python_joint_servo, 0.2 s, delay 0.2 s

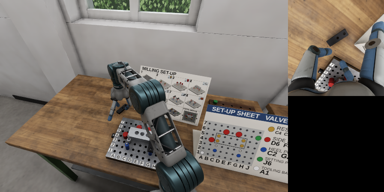R joints -42 -2 42 65 -2 73 147, 527 453 946, -1 0 -100, -20 -98 0, 40, tips 0 -30 158, 124 0 138, 0 29 157, -124 0 138. Torso joints 576. Base. Head 14 43. Camera 21 184 1553, 71 18 -68, 25 -97 0
arm.servo_j([-0.733, -0.040, 0.733, 1.139, -0.031, 1.276, 2.574])
arm.gripper.move(0.040)
arm.move_thumb(0.000, -0.030, 0.158)
arm.move_index(0.124, 0.000, 0.138)
arm.move_middle(0.000, 0.029, 0.157)
arm.move_ring(-0.124, 0.000, 0.138)
torso.move(0.576)
base.move(0.000, 0.000, 0.000)
head.move(0.249, 0.751)

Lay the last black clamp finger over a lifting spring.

arm.servo_j([-0.752, 0.002, 1.024, 0.744, -0.003, 1.376, 2.717])
arm.gripper.move(0.041)
arm.move_middle(0.000, 0.030, 0.158)
arm.move_ring(-0.124, 0.000, 0.139)
head.move(0.247, 0.752)
